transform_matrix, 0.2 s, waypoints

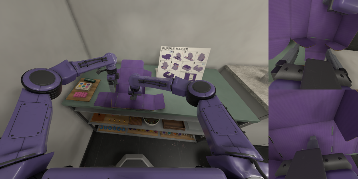R 555 -6 865, 5 0 -100, -5 -100 0, 0. L 600 154 955, -14 1 -99, -99 7 14, 94. Base. Head 0 49. Camera 126 0 1457, 66 0 -75, 0 -100 0
right matrix: 0.998 -0.046 0.050 0.555 -0.046 -0.999 -0.003 -0.006 0.050 0.001 -0.999 0.865; gripper: 0.000
left matrix: -0.070 -0.988 -0.138 0.600 -0.998 0.069 0.010 0.154 -0.001 0.139 -0.990 0.955; gripper: 0.094
base: 0.000 0.000 0.000
head: 0.001 0.850

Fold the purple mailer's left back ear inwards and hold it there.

right matrix: 0.998 -0.046 0.047 0.554 -0.046 -0.999 -0.005 -0.006 0.048 0.003 -0.999 0.856
left matrix: -0.070 -0.982 -0.173 0.586 -0.998 0.069 0.010 0.156 0.002 0.173 -0.985 0.953
